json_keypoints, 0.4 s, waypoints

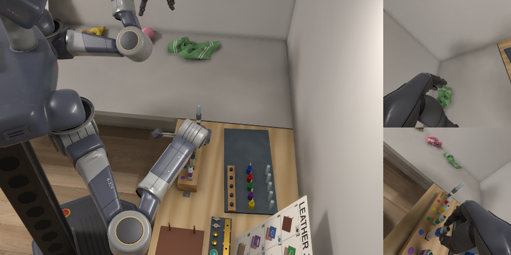R 416 -202 129, 4 1 -100, 52 85 3, 5, tips 15 33 124, 16 61 125, 7 45 62, -10 42 56, -22 41 51. L 478 262 381, 0 0 -100, -100 0 0, 96, tips 15 12 123, 21 -106 124, 4 -106 125, -13 -107 122, -28 -104 102. Base. Camera 97 -908 1041, 28 63 -72, 91 -40 0
{"right": {"points": [411.5, -203.5, 249.2, 409.7, -213.0, 128.9, 422.7, -191.6, 129.6], "thumb": [15.1, 33.1, 123.9], "index": [15.6, 61.1, 125.0], "middle": [6.6, 45.0, 62.2], "ring": [-10.1, 42.4, 56.1], "little": [-21.8, 41.4, 51.0]}, "left": {"points": [477.7, 262.1, 501.4, 419.7, 262.2, 381.5, 535.7, 262.2, 381.4], "thumb": [15.1, 12.0, 123.1], "index": [21.1, -105.7, 124.2], "middle": [4.0, -106.2, 125.3], "ring": [-12.5, -106.9, 121.5], "little": [-28.1, -104.4, 102.2]}, "base": [0.0, 0.0, 0.000]}

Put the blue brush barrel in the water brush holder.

{"right": {"points": [408.1, -202.7, 239.0, 410.9, -210.1, 118.8, 421.2, -193.0, 119.7], "thumb": [16.1, 42.3, 121.5], "index": [17.2, 50.4, 121.6], "middle": [6.6, 45.1, 62.2], "ring": [-10.6, 41.9, 56.7], "little": [-21.2, 40.7, 51.1]}, "left": {"points": [477.6, 262.1, 501.6, 419.4, 262.2, 381.7, 535.4, 262.2, 381.5]}, "base": [0.1, 0.0, 0.000]}
